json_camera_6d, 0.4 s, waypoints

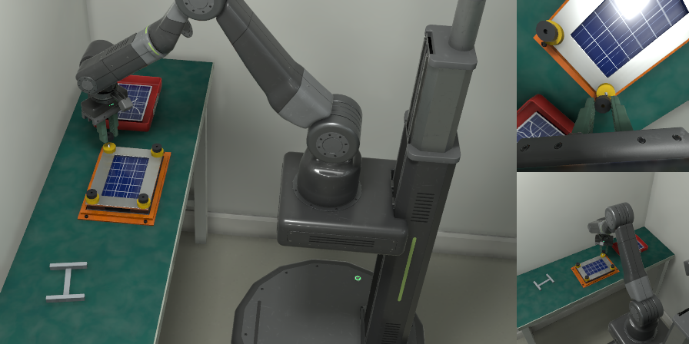R -373 -94 2004, -4 73 68, -64 50 -58, 23. Base. Camera 1376, 4 -74 -68
{"arm": {"position": [-0.373, -0.094, 2.004], "rotation": [0.765, 0.460, -0.451, -0.643, 0.502, -0.579], "gripper": 0.023}, "base": [0.000, 0.000, 0.000]}

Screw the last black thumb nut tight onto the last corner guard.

{"arm": {"position": [-0.375, -0.086, 2.004], "rotation": [0.856, 0.372, -0.359, -0.516, 0.562, -0.646], "gripper": 0.017}, "base": [0.000, 0.000, 0.000]}
